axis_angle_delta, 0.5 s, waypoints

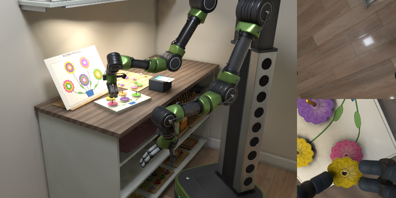R 623 -220 874, 0 -4 -100, -3 100 -4, 29, tips 0 -24 129, 12 22 130, -12 21 130. L 566 327 765, 32 -11 -94, -95 -7 -31, 126, tips 0 75 145, 12 -74 147, -12 -74 147. Base. Camera 1011 1373 1538, -33 -86 -39, -94 35 1

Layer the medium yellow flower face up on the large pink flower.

right position: -0.2 0.0 -2.3; rotation: -0.68 -0.73 -0.03 0.4; gripper: 1.4; thumb: 0.0 0.2 -0.1; index: 0.0 -0.1 0.0; middle: 0.0 -0.2 -0.1
left position: 0.0 0.0 0.0
base: 0.0 0.0 0.0
